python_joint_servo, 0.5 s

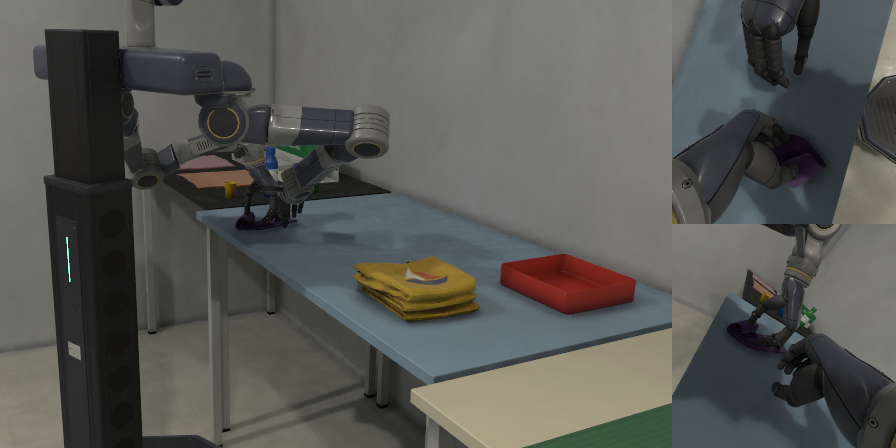R joints 47 84 -128 112 -27 -22 107, 448 -37 55, 28 32 -91, 60 67 42, 20, tips 15 30 125, 21 64 125, 4 65 125, -13 65 122, -28 67 109. L joints 28 50 -63 88 51 -93 -18, 471 92 42, -17 31 -94, -45 82 35, 38, tips 15 -21 124, 21 -73 126, 4 -73 125, -13 -74 122, -28 -75 109. Torso joints 547. Base. Camera -1016 -1417 564, 75 61 -25, 64 -77 2
right.servo_j([0.824, 1.467, -2.235, 1.947, -0.476, -0.380, 1.875])
right.gripper.move(0.020)
right.move_thumb(0.015, 0.030, 0.125)
right.move_index(0.021, 0.064, 0.125)
right.move_middle(0.004, 0.065, 0.125)
right.move_ring(-0.013, 0.065, 0.122)
right.move_little(-0.028, 0.067, 0.109)
left.servo_j([0.483, 0.868, -1.101, 1.538, 0.894, -1.623, -0.313])
left.gripper.move(0.038)
left.move_thumb(0.015, -0.021, 0.124)
left.move_index(0.021, -0.073, 0.126)
left.move_middle(0.004, -0.073, 0.125)
left.move_ring(-0.013, -0.074, 0.122)
left.move_little(-0.028, -0.075, 0.109)
torso.move(0.547)
base.move(0.000, 0.000, 0.000)

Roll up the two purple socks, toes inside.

right.move_index(0.021, 0.065, 0.126)
right.move_middle(0.004, 0.065, 0.126)
right.move_ring(-0.013, 0.065, 0.121)
right.move_little(-0.028, 0.066, 0.110)
left.servo_j([0.519, 0.851, -1.089, 1.575, 0.907, -1.618, -0.330])
left.move_thumb(0.015, -0.021, 0.125)
left.move_little(-0.028, -0.076, 0.109)
